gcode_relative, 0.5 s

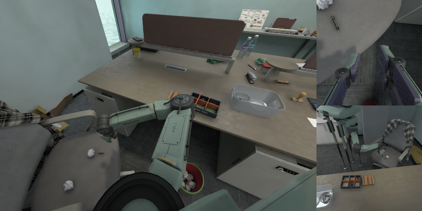R 673 123 666, 28 12 -95, 73 -67 13, 30. Base. Camera 231 -29 1335, 65 -25 -72, -36 -93 0

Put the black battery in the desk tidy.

G91 G1 X-2.3 Y91.4 Z-60.3 A2.4 B5.8 C17.5 S30.3
